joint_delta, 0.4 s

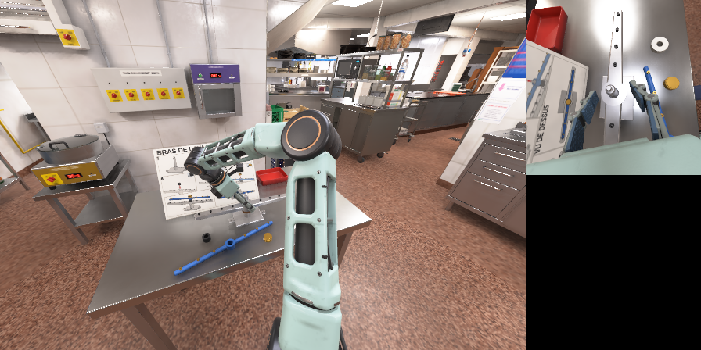R joints 47 39 66 102 -68 84 -54, 514 -148 79, 3 -54 -84, -100 -7 1, 72. Torso joints 241. Base. Camera -3 88 551, 73 -45 -51, -52 -85 0

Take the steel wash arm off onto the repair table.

R501499500501500499500460
